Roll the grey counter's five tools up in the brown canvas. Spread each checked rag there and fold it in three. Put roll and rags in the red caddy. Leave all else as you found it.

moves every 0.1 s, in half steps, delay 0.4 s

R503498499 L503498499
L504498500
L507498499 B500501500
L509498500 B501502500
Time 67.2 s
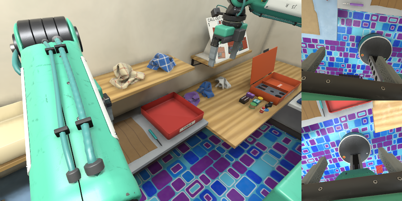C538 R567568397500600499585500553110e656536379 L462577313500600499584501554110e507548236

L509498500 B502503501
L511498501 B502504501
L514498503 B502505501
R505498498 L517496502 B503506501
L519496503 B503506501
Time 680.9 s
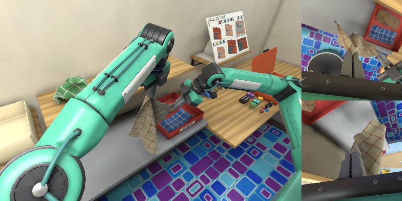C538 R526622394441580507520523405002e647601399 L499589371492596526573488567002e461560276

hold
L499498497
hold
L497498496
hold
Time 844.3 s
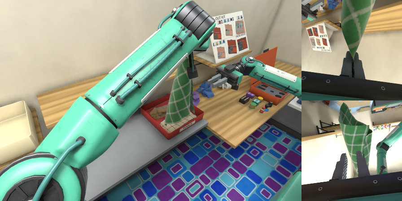C538 R565600405412517455546500411020e689609380 L528552387508553584400500510002e466556275

R483512473502510496500 L491498495500480500500
R484510474502512496500 L491498495502480501500e525480495
R484508475502512496500 L491498495500480500500e527480496
R484508475500510496500 L492498494500480500500
R483508477499510497500 L491498495500480500500
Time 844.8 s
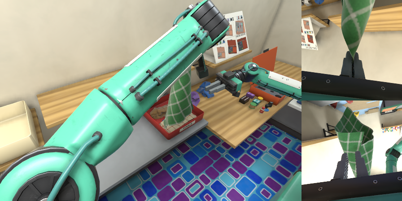C538 R561604399409520464537500407016e692611378 L526551387494553584400500493002e470552274

R483508477501510498500 L491498495500480500500
R483508477502510496500e499486497 L493498496500480500500
R484508478502510496500 L491498495500480500500
R485506476502510496500 L492498494500480500500
R484506478501508498500 L494498494500482500500
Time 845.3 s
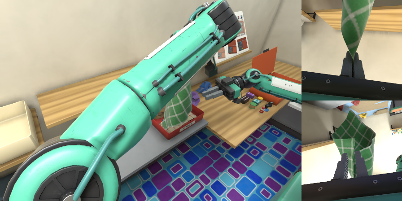C538 R556607393406523474527500404016e693612376 L524551387478553582403500474002e477547272

R487506482501508498500 L493498496500484500500
R491504484501506498500 L493500496500488500500
R493502487500504500500 L496500495500492500500
R494502490500504500500 L497498494500494500500
Re495506504 L498496495500496500500
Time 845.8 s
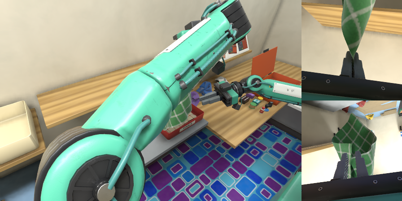C538 R552609388405526482518500402016e693609376 L522551386464553577410500457002e483544273

R498498495
L499498497500498500500
R500498496501500498500
L500498496
hold
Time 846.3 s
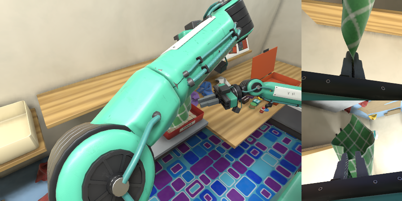C538 R551610386405527486515500401016e693609376 L521551386459553574412500452002e486543274

R497498496
hold
hold
hold
hold
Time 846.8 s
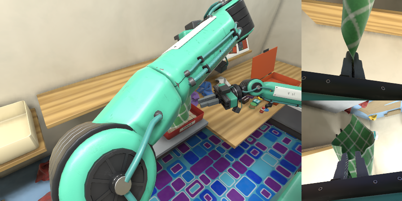C538 R551610386405527486515500401016e693608376 L521551386459553574413500451002e487543274

hold
hold
hold
hold
hold
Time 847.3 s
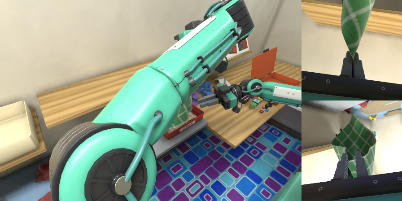C538 R550610386405527486515500401016e693608376 L521551386459553574413500451002e487543274

hold
R500498496500502500494
R496500495499502502500
R490502493499504502500
R485502490501506503500
R481504490500508504500
R479506489500510504500e489490508
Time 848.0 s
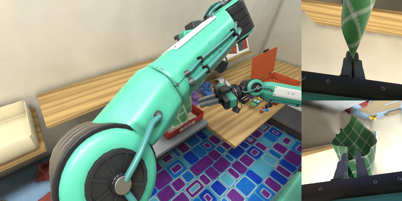C538 R550610386405527487514500401013e693608376 L521551386459553574413500451002e487543274

R477504488500510504500e486486509
R477502488499510506500e485480508
R474502489e484474509
R473502490501504503500e477470510
R470500493e473470513
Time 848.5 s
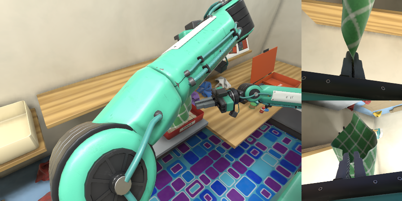C538 R546612384403524493507500400010e690605377 L521551386459553574413500451002e487543274

R470500493500502500500e470470514
R471500496e468468513
R470500498500502500500e467464512
R468498497e464470513
R466500496e465496522
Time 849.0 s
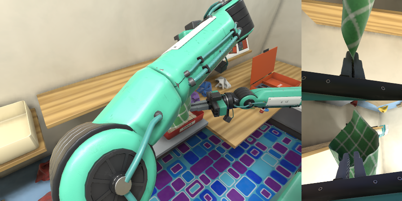C538 R539613383402521498502500400010e685598379 L521551386459553574413500451002e487543274

R468500497e466520530
R470498498499502502500e471524530
R474498498
R480498496
R487498495
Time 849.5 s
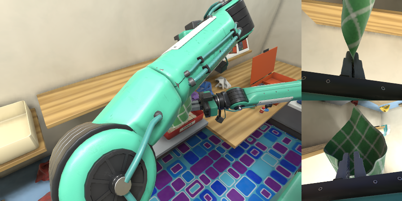C538 R530613382402521499501500400010e676592383 L521551386459553574413500451002e487543274

R493498496
R497498496
hold
hold
hold
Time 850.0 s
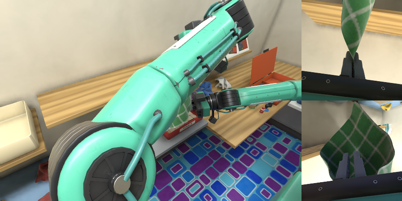C538 R524614382402521499501499400010e670596389 L521551386459553574413500451002e487543274

hold
hold
hold
hold
hold
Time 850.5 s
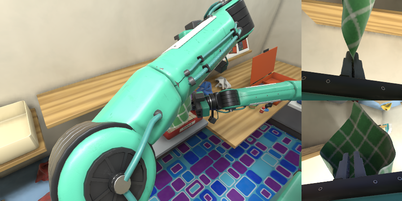C538 R524614382402520499501499400010e670596389 L521551386459553574413500451002e487543274

R498500499501498498500 L499498497502502501500
R497500501501496498500
R496500500500492500500
R499498506 L498498495503502499500
R502492513502496501500e483420464
R502496510502494501500e485450476 L498498495502502501500
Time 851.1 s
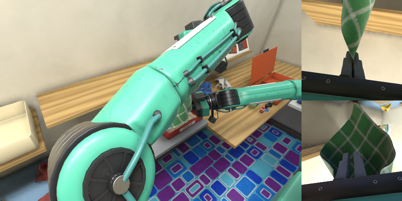C538 R524614383402521498502500400010e669593388 L521551386459553575412500452002e486543274

R503500508501494498500e485466485 L501498498502504501500e497500496
R503500508501494498500e487474491
R501498507500494500500e490486497 L498498495503502499500
R501498507500492500500e492496503 L498498495503502499500
R501498507501492498500e495502504 L497498496503504499500
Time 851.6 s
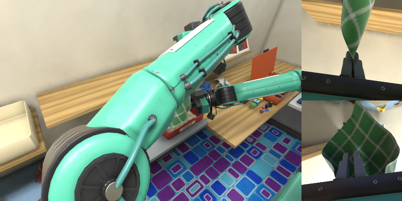C538 R524614386403521492508500400010e666575380 L521552386461551576411500454002e485543273

R503498506501492498500e497504505 L499498497502504501500
R504498505500492500500e497506505 L500498496504506500500
R507498504500490500500e497506505 L500498496506508501500
R505498503500488500500e497504505 L498498495509510500500
R504496505501488498500e494504506 L500498496509512500500
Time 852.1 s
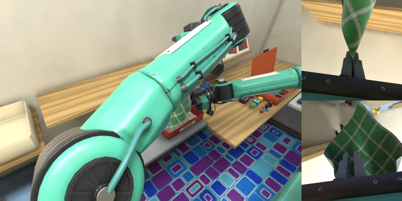C538 R525614389404521485516500401010e665573380 L521551386463550579410501457002e483544272

R505496503501488498500 L499498497509512500500
R507496504500488500500 L499498497509512500500
R507496504502488501500e492504507 L500498496509514500500
R508496502503488499500e494506508 L497496496511514501500
R505496503501488498500e491506509 L499498497511514501500
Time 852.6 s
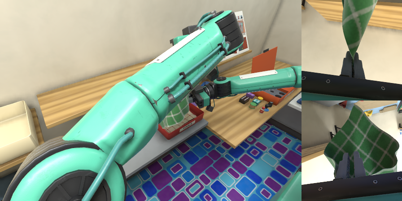C538 R526613391406522475525500403010e665574381 L521551386470544585406503465002e479545270

R506498501499488497500 L500498496509514500500
R506498501500488500500 L500498496509514500500
R504496500500488500520 L500498496512514499500
R503496499501490498500 L499496497512514499500
R504498497501490498500 L497498496509514500500
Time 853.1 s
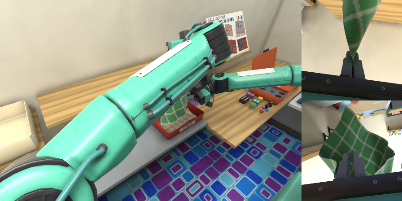C538 R528613392409523465536500407010e663575382 L521551386481536591403505478002e472548267

R503498495500490500500 L500498496509514500500
R502498496500492500500 L500498496511512501500
R505498496501492498500 L499498497511512501500
R506498494501492498500 L499498497509514500500
R506498494502492501500 L498498495509514500500
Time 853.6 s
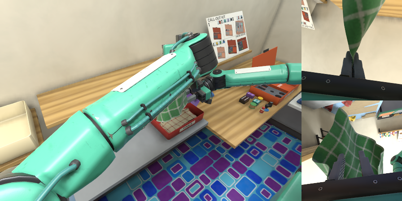C538 R530613393414523454547500412030e660575383 L521551386495527596400506493002e463554265

R504498493502492501500 L498498495509512500500
R505498491500492500500 L500496496509512500500e482514495
R505498491500492500500 L502498496509512500500
R506498489501492498500 L500498496509512500500
R505498491501494498500 L499498497509510500500
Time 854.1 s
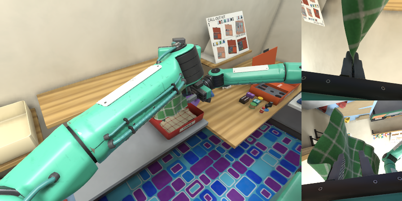C538 R531613392417524449553501415030e659574384 L521551386505519598400506504002e458558264

R505498491500494500500 L499498497509510500500
R505498491500494500500 L500498496506510501500
R505498491500494500500 L499498497506510501500
R503498490500494500500 L499498497507508499500
R501498494 L497498496504504500500
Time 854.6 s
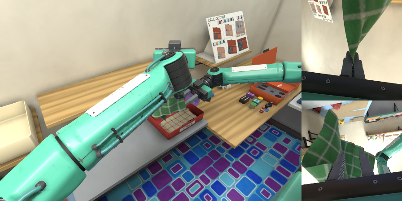C538 R532613391421524443558500419030e658574384 L521551386515511598401505515002e453562263

L500498496
hold
hold
hold
hold
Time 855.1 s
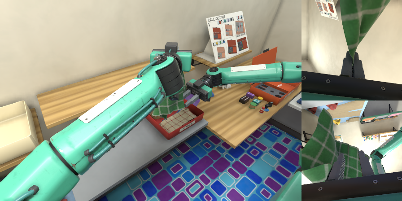C538 R533613390424524440562500421030e657574384 L521551386522507597402503522002e450566263

hold
hold
hold
hold
hold
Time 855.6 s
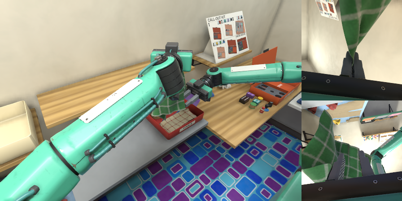C538 R533613390424524440562500421030e657574384 L521551386522507597402503521002e450566263

hold
hold
hold
hold
hold
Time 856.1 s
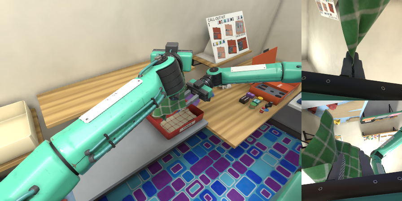C538 R533613390424524440562500421030e657574384 L521551386522507597402503521002e450566263

hold
R500498496501500498512
R500496496
R501494494500502500500 L500498496500498500500
R502492492499504502500 L499498497500496500500
R503490490499506502500 L500498496500496500500
R503490490499508502500 L500498496500494500500
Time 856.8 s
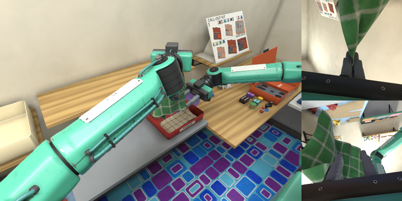C538 R533613389424525440562500421042e657574384 L521551386522507597402503521002e450566263

R502488488500506500500 L499498497500490500500
R504486488500506500500 L499498497500490500500
R504488488499508502500 L500498496500490500500
R502488488499508502500 L500498496500490500500
R502488488499506502500 L501498498500492500500
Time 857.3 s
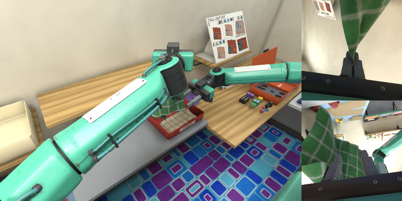C538 R534610388421524444558500418042e661574382 L521551386516507598401503516002e451564264

R504488488501506503500 L499498497500492500500
R503488490502508501500 L497498496500490500500
R502488488500506500500e511506497 L500498496500492500500
R502490488499504502500 L500498496500494500500
R502492492499504502500 L499498497500494500500
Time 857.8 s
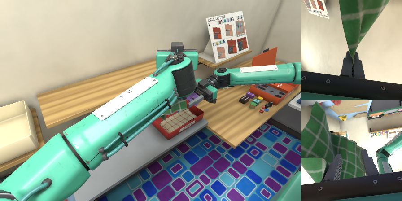C538 R535608385417522449552500415042e664574380 L521551387508507599400503508002e453563265

R500492496500504500500
R500496496
hold
hold
hold
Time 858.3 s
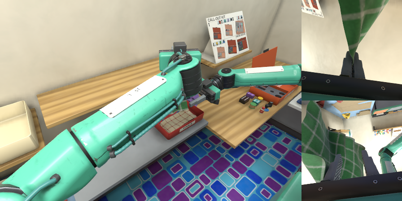C538 R536606384414521453548500412042e669575378 L521551387501507600400503501002e456561266

hold
hold
hold
hold
hold
hold
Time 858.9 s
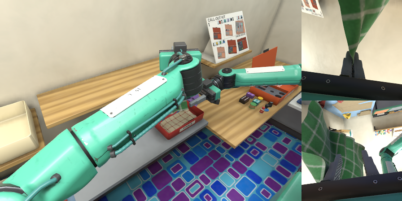C538 R536606384414521454548500412042e669574378 L521551387501507600400503501002e456561266

hold
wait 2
R500498496500500500514
L498498495498500499500
R498498495
R499498493500502500500 L500498496496500500500
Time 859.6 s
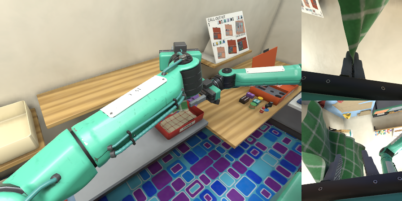C538 R536606384414521454548500412042e669574378 L521551387501507600400503501002e456561266

R500498491 L500498496493500501500
R502498492500502500500 L500498496493500501500
R499498493500504500500 L500498496491498500500
R499498493 L500500496491498500500
R500498491 L500500496494500499500
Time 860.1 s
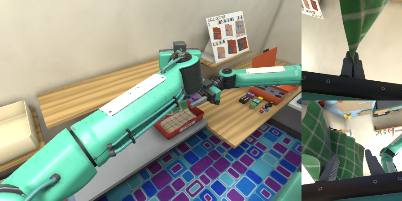C538 R535606383414521454547500412056e669574378 L521551386502510599400504501002e456560265

R499498493500502500500 L498498495496500500500
L497498496496500500500
R500498496
hold
L500498496
